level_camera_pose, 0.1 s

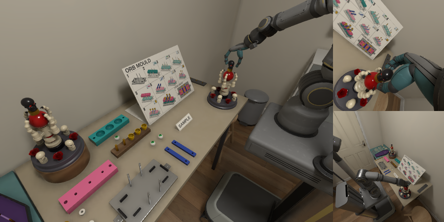R 339 363 820, 0 100 -2, -70 1 72, 42, tips 13 12 104, 20 66 105, 5 67 105. Base. Camera 1400, 0 64 77, 100 0 0
R585591455500600498430501572042t500500500i500500500m500500500 B500500500

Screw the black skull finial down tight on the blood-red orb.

R585590456499600499403499524042i500499500
